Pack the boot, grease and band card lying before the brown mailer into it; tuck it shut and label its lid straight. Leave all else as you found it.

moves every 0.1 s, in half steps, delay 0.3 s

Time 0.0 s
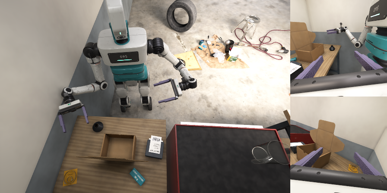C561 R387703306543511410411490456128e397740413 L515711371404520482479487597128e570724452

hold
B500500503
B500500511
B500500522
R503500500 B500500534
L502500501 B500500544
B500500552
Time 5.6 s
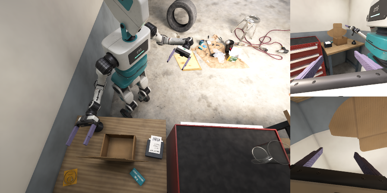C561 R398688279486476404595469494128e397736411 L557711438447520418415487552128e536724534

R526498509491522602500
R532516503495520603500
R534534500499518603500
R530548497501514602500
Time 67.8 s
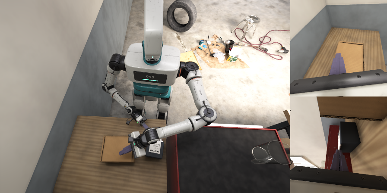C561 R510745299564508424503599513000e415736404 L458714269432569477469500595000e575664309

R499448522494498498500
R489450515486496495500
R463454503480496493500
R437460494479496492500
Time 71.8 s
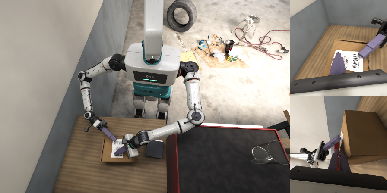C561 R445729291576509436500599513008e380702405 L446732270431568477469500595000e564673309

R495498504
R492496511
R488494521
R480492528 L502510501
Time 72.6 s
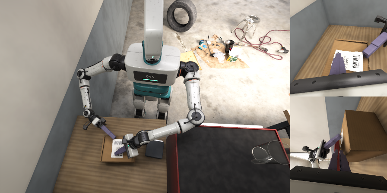C561 R442728296576509436500599514008e378698409 L446732271431568477469500595000e564673309

R484498505 L501504533
L500516520
L501518508
L500512503
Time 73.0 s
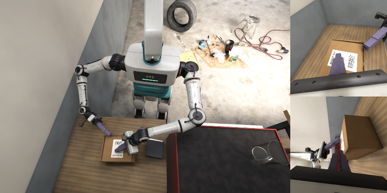C561 R435727300576509436500599514008e376693413 L447730276432569477469500595000e565671309

L502510501
L502506504
L502496511
L502486524
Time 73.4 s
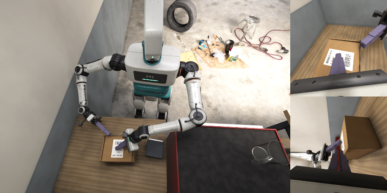C561 R434727300576509436500599514008e376693413 L447732279431569477469500595000e566672309

L500488537
L501500543e503494500
L501514530
L501520513
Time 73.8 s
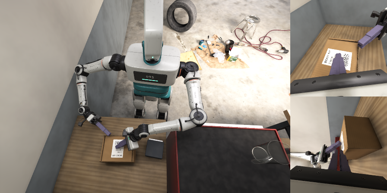C561 R434727300576509436500599514008e376693413 L447731281432569477469500595000e566671309

L499518504
hold
L500512500
hold
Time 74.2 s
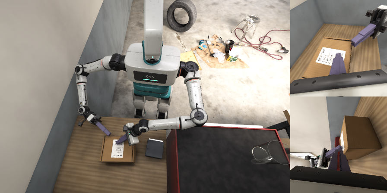C561 R434727300576509436500599514008e376693413 L447732288432569477468500595000e567671309

L503512500
hold
R498500499 L503510500
R488494499 L504496501
R476488500 L509476501502500497540
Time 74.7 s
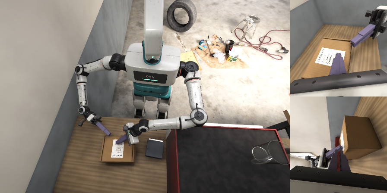C561 R434727300576509436500599514008e376693413 L447732288431568477469500595000e567672309

R464484501 L521448508500500500540
R457478501500500500540e497492500 L540434517500500500540e543456502
R456474500500500500540e491472499 L554428522500500500540e556450504
R457478501500500500540 L561428525501500498540
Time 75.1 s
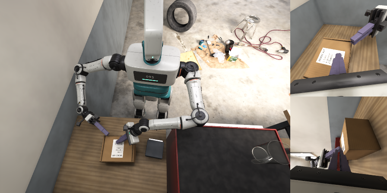C561 R430725300576509436500599514008e375691413 L448729288432569478469500595000e568670309

R466484500500500500540 L557440524501500498540
R480492500500500500529 L543456519500500500534
R491496499 L523476509
hold
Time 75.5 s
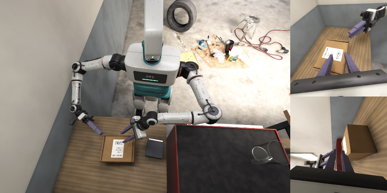C561 R421720300576509436500599514031e374686413 L460713293432569477468500595056e580661310

R500500500
hold
hold
hold
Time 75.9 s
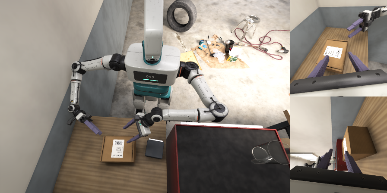C561 R419719300576509436500599514049e373685413 L465709295432569477468500595080e586657311

L500500500
hold
hold
hold
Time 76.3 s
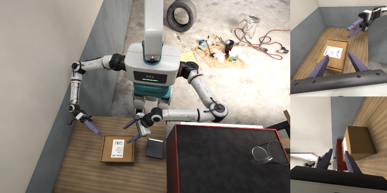C561 R419719300576509436500599514049e373685413 L465709295432569477468500595080e586657311

hold
hold
hold
hold
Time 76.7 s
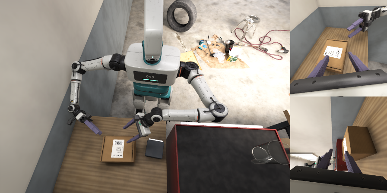C561 R419719300576509436500599514049e373685413 L465709295432569477468500595080e586657311

done
